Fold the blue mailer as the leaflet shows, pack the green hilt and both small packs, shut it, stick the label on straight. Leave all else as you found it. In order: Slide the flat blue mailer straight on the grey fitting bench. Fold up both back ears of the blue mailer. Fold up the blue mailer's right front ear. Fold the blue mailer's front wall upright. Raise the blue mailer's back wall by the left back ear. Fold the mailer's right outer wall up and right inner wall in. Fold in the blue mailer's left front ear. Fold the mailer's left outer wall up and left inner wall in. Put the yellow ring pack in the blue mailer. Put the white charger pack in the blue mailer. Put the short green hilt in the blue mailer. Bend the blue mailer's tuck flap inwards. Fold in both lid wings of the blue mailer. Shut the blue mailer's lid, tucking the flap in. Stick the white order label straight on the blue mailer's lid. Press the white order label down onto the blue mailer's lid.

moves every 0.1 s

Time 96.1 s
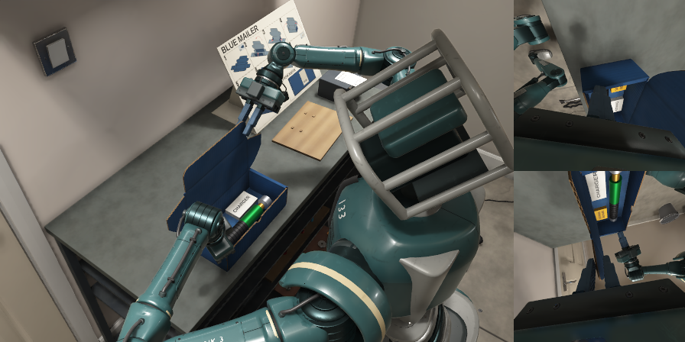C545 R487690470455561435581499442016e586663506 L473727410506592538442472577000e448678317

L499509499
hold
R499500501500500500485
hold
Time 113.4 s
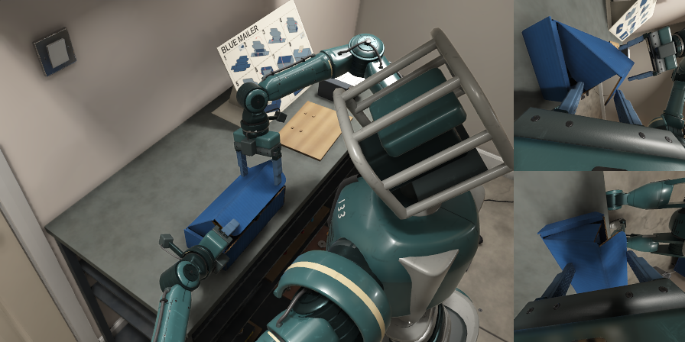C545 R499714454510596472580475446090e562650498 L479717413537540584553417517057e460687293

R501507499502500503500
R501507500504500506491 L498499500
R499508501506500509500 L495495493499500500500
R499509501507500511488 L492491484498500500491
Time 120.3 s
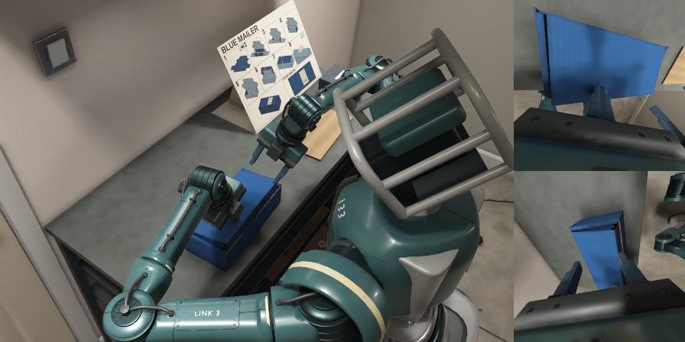C545 R502707457461592506577536447066e577668505 L483722426522592532552461576000e445679339

R518480517 L502519499496500503500
R512491511 L501515500497500502500
L500512500
L500507500
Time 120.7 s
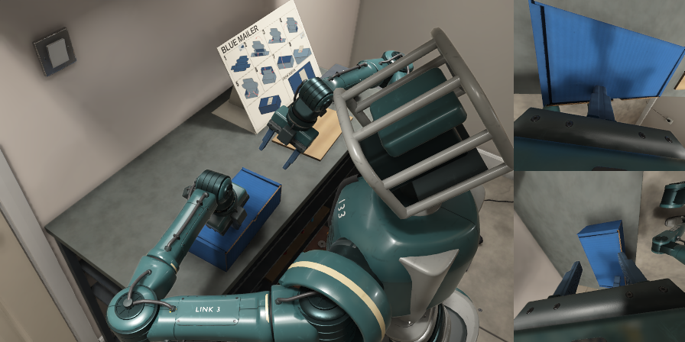C545 R507702461461592505577536447066e584666506 L484728426519594529554466577000e445681341

L499504500
L499492500
L500479500
L501470500
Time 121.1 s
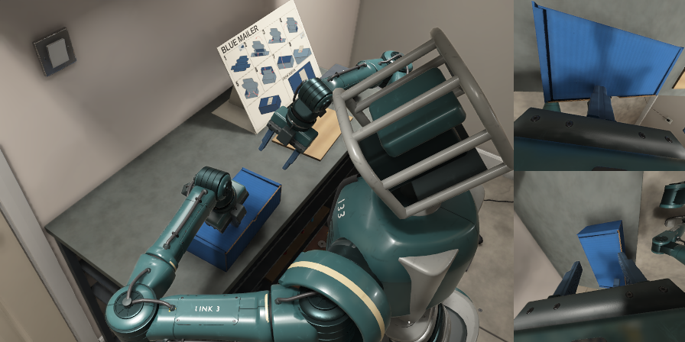C545 R507702461461592505577536447066e584666506 L483724426519594528553466577000e445679342

L500470500
L500481500
Le500494501
hold
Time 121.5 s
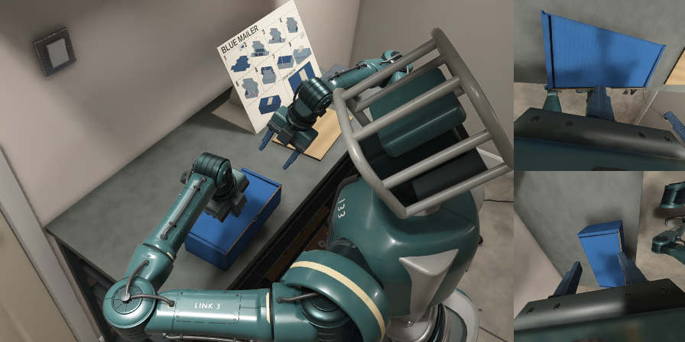C545 R507702461461592506577536447066e584666506 L484715426519594528553466577000e445675342

R500500500
hold
hold
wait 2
B498500495
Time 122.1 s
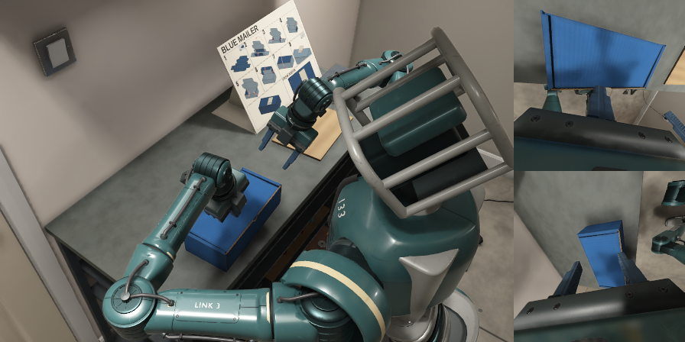C545 R507702461461592506577536447066e584666506 L484716426519594528554466577000e445674342

B492501481
B484502464
L501499500 B479503451
B478503449
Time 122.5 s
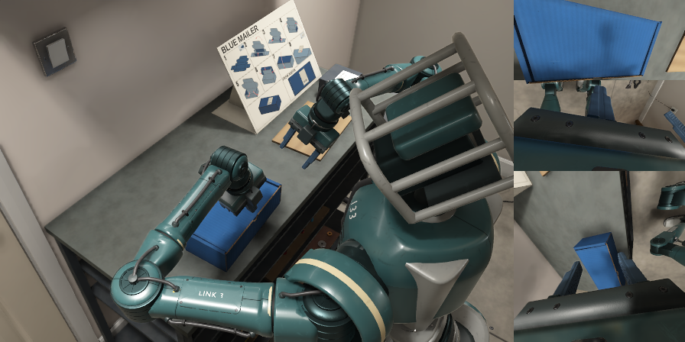C545 R523702463462592510570536439066e601666499 L495715430523594526562466570000e446675350

B481502456
B487501471
hold
hold
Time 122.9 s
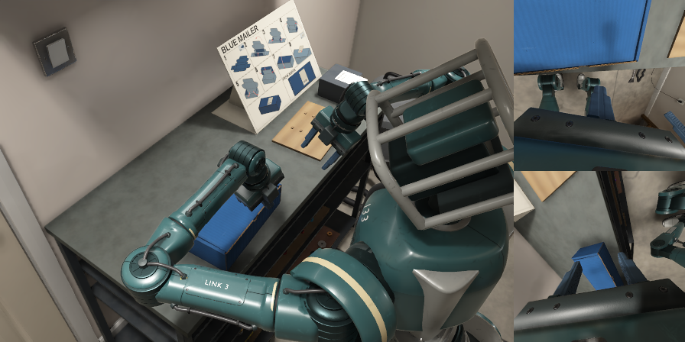C545 R533702462463592513566536434066e617666491 L503715432524594524567466566000e449674357

hold
hold
hold
hold
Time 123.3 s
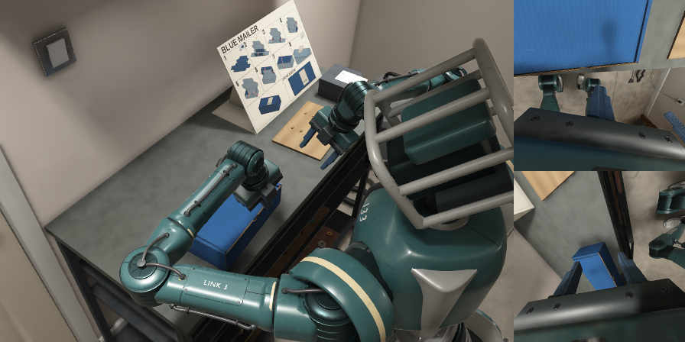C545 R532702462463592513566536434066e616666492 L502715432524594524567466566000e449674357

R507501513502500501497 L487500501499497497500
R515502527503500502494 L473500502498495495500
R521504538504500503500 L463499503497493493500
R524504544505500504496 L456499504496491491500
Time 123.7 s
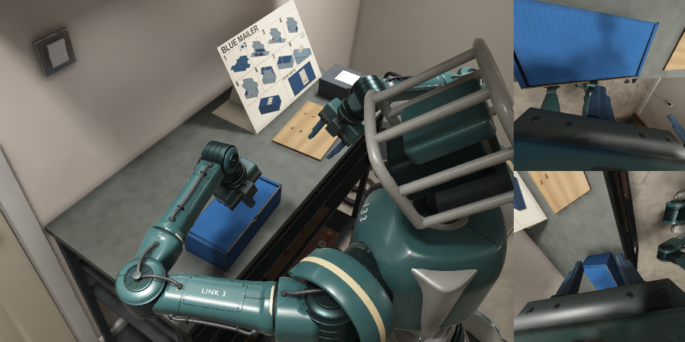C545 R540703475460590517565541436057e629668490 L490715433530592523558463573000e448676352

R525504547506499504500 L453500504496490490500
R525504547506499504497 L453500504496490491500
R525504546506500503500 L460500504497492493500
R526504547506500503496 L470500503497494494500
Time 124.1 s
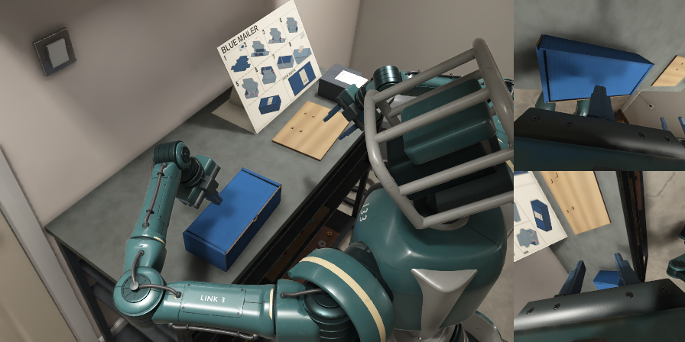C545 R551705496455586525563550441050e648670482 L470715435539589523542460582000e447677349

R525504547506500504500 L484500501
R525504547506500504496
R526504547506500504500 L500500500
R526504547506500504496
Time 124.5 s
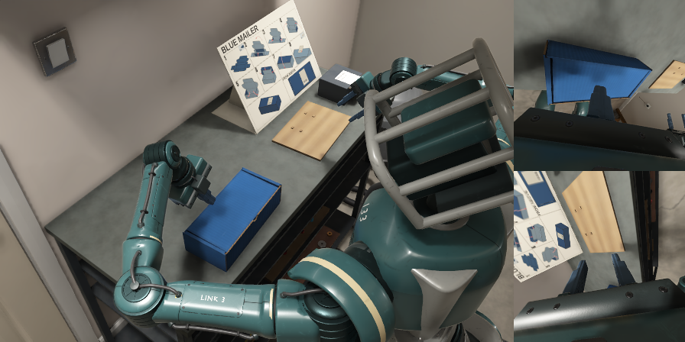C545 R563707517450580532560559446042e659670473 L468715435540589523540461583000e448678349

R525504546506500503500
R525504546505500503497
R525504547505500504500
R526505547506500504496
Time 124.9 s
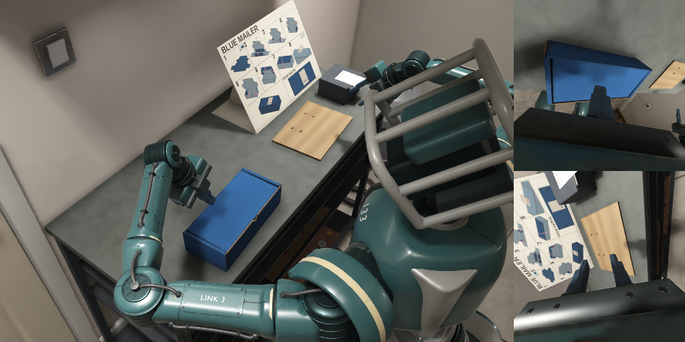C545 R574709538445575538556566451035e663669470 L468715435540589523540461583000e448678349

R525506547507500504500
R525509546506500503496
R524513545506500503500
R522517545506500504496
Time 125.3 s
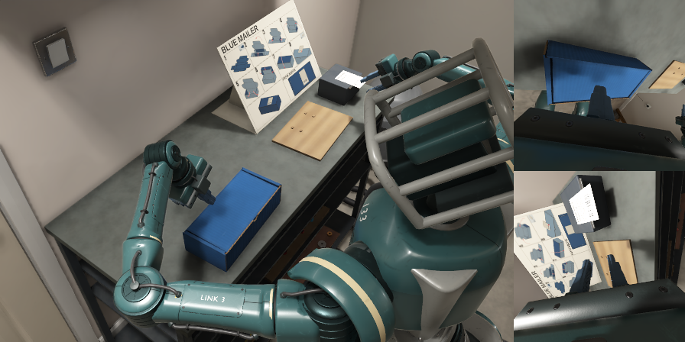C545 R586714558441568544553574457027e661671472 L468715435540589523540461583000e448678349

R521521544505500503500
R519525541504500502500e479508516 Le499500500
R516524534
R512517527
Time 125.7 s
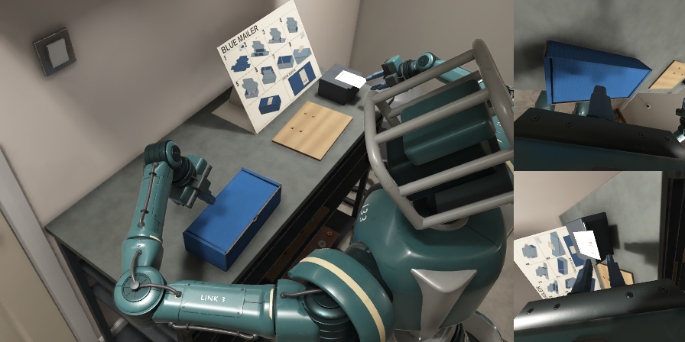C545 R594724575439564547551577461026e653674478 L468715435540589523540461583000e447678349

R507512514
R502504504500500500497
R500500500
hold
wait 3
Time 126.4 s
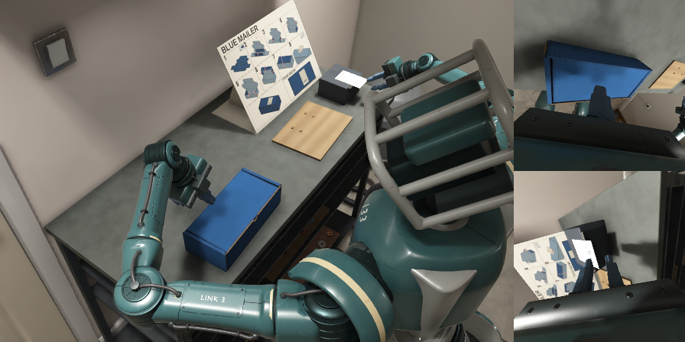C545 R595726577439564547551577461023e649676481 L468715435540589523540461583000e447677349

hold
hold
R500500501
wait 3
R497502504500499499500
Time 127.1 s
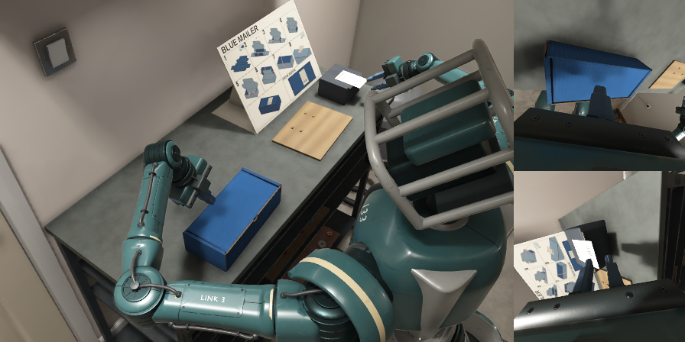C545 R595726577439564547551577461023e649676481 L468715435540589523540461583000e447678349

R493505507
R488505509500499500500
R488503510500499500500
R489502509
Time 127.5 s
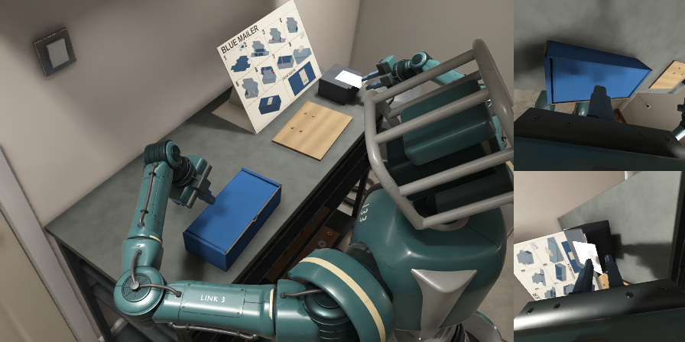C545 R591728581439564545552576462023e642679484 L468715435540589523540461583000e447677349

R491500506500500500497
R495498504500500500497
R498496502
R499494501500500500497
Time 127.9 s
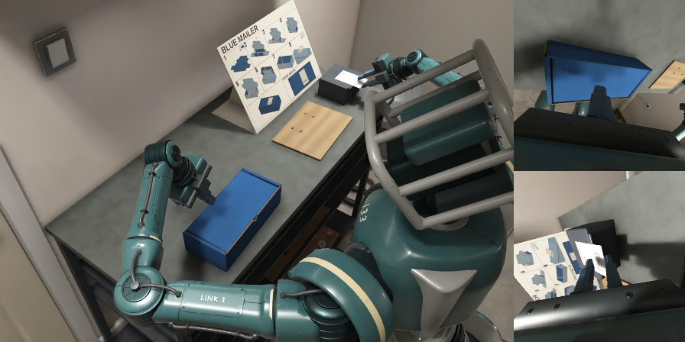C545 R588727583439565545552576462020e638679486 L468715435540589523540461583000e447677349

R499492501
R499493501500500500497
R499495501
R499498501500500500497
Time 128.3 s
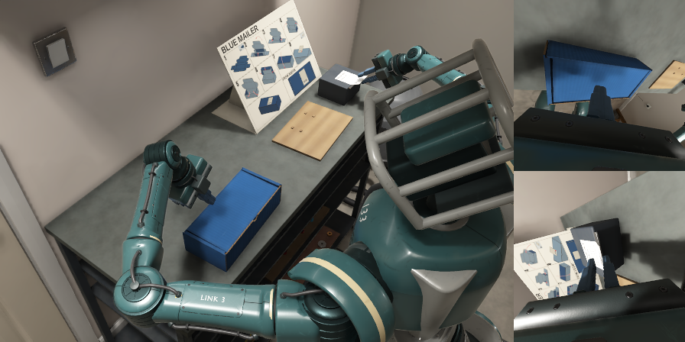C545 R588724583439565545552576462014e638678486 L468715435540589523540461583000e447677349

hold
R500500500500500500497
hold
R500500500500500500497
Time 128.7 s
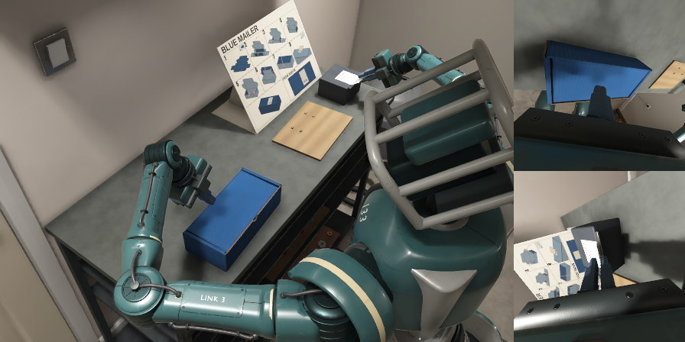C545 R588724583439565545552576462007e638678486 L468715435540589523540461583000e447678349

hold
R500498500
R500492500
R500483499
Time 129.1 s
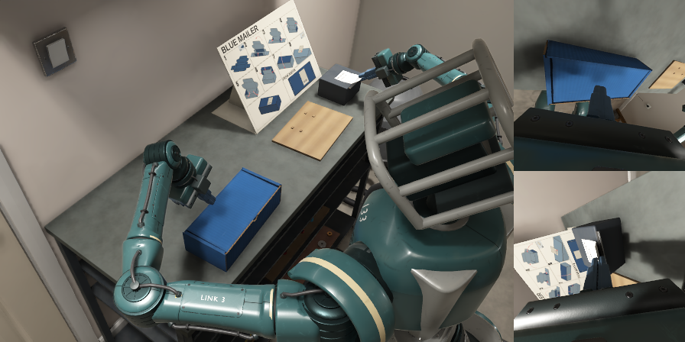C545 R587722583438565545552576462000e638677486 L468715435540589523540461583000e447678349

R499471496
R496461491
R489461481500499500500
R482468472
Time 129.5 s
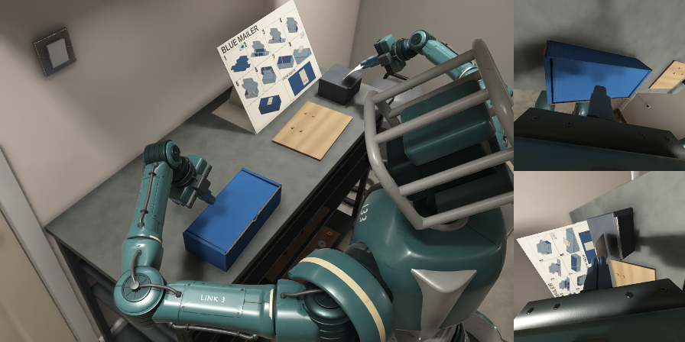C545 R585707579438565545552576462000e644672484 L468715435540589523540461583000e447677349

R475480465500499500500
R470491460
R468497458500499500500e515496491
R467499458e511496493
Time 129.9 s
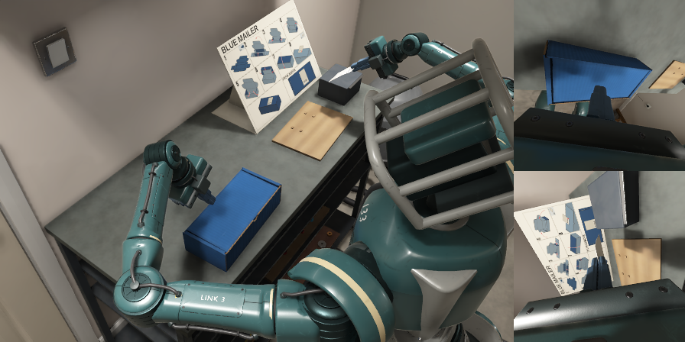C545 R573702562438565545553576463000e653670479 L468715435540589523540461583000e447677349

R467500458e506498496
R467501458499498500500e503500498
R468500458e500500500
R468500458e497500502
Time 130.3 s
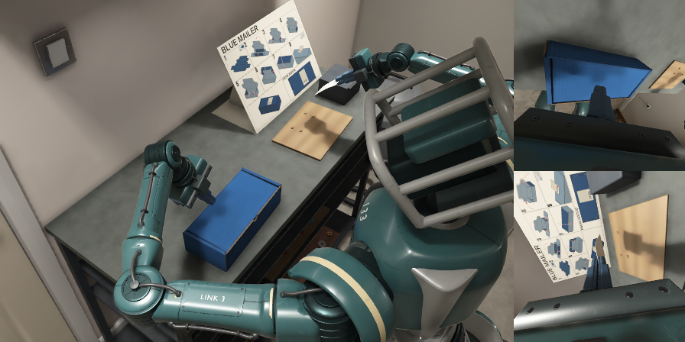C545 R558702544438565544554576463000e654669478 L468715435540589523540461583000e447677349

R468500458e494500503
R468500458500499501500e490499506
R468501458e486499508
R468501459499499500500e482499511
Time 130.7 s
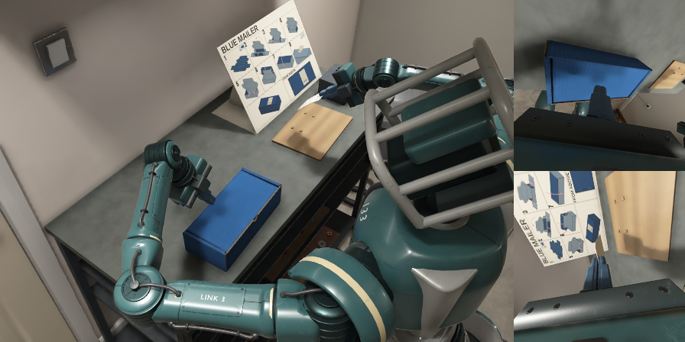C545 R544702525437564544553577464000e650669480 L468715435540589523540461583000e447677349

R467500459e477499513
R467500458500499500500e475497513
R468501458500499500500
R468500458
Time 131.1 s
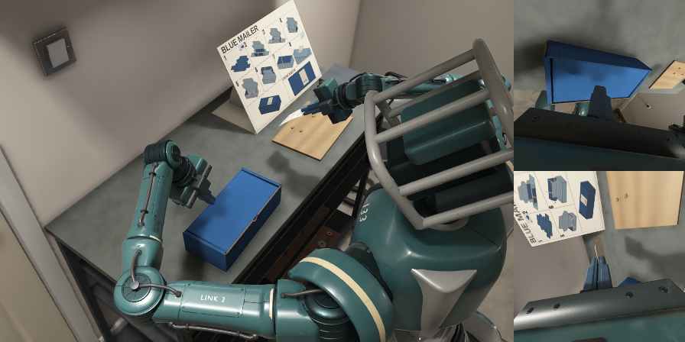C545 R529702507437564543554577465000e638668486 L468715435540589523540461583000e447677349

R469501459499499500500
R469501459
R469501458e454498509
R469501457500499500500e451496506
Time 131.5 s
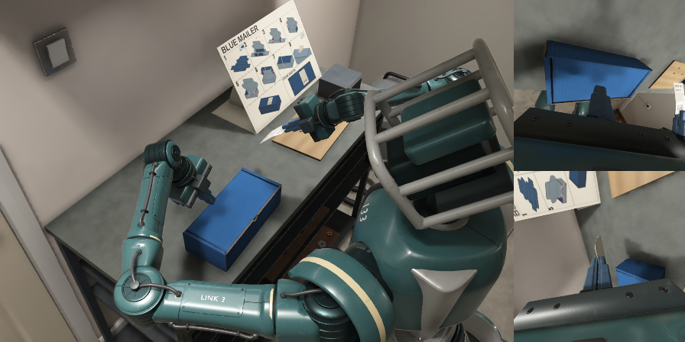C545 R514702488436565542554576465000e620668491 L468715435540589523540461583000e447677349

R470502457e450501503
R472504457500499500500e448514499 Le500500500
R473506456e447527494
R474506455500499500500e446534488
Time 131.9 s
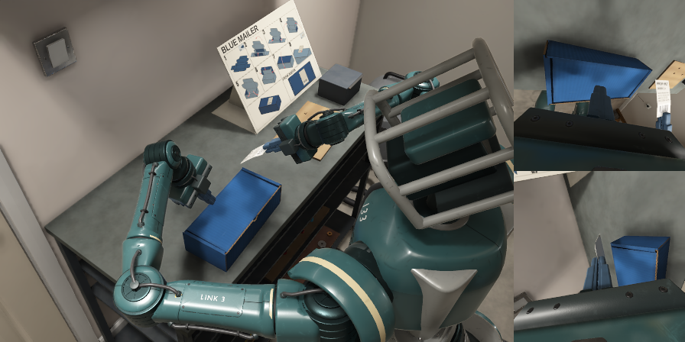C545 R501703469436565541555576466000e596674491 L468715435540589523540461583000e447677349

R475507455e448539482
R476507456e450538476
R479506462e459534474
R484505470500499500500e471523479
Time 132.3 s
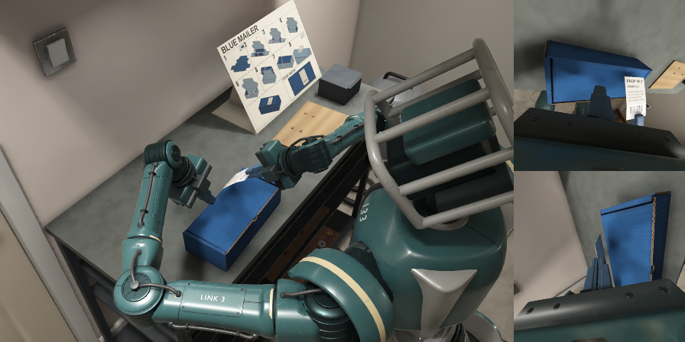C545 R491706450436565541555576466000e575690481 L468715435540589523540461583000e447677349

R491503484e485509489
Re496502497
R500500500
hold
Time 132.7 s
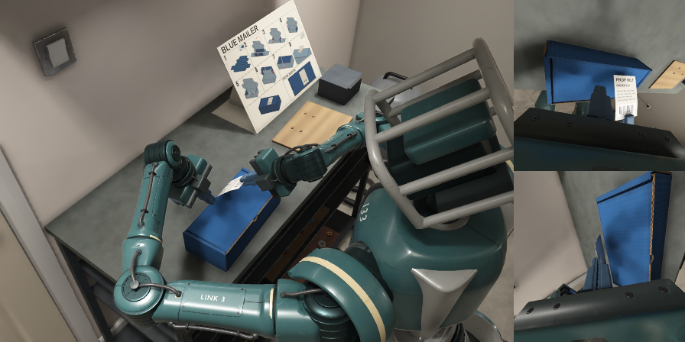C545 R488707446435565541555576466000e571692478 L468715435540589523540461583000e447677349

hold
R501506499e501511496
R502513497500501500500e502522493
R504519496e505527491
